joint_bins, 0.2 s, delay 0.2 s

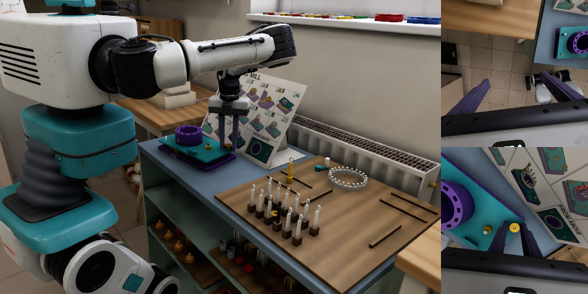R joints 98 30 -115 93 -84 69 36, 482 -143 777, 0 0 -100, 42 -91 0, 31. L joints -22 128 32 108 125 -83 34, 399 324 1007, 0 0 -100, 0 -100 0, 128. Torso joints 286. Base. Camera -358 -750 1236, 73 55 -41, 61 -79 1

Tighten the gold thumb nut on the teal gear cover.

126 129 130 128 126 129 37 61 128 128 128 128 128 128 128 255 128 128 128 128
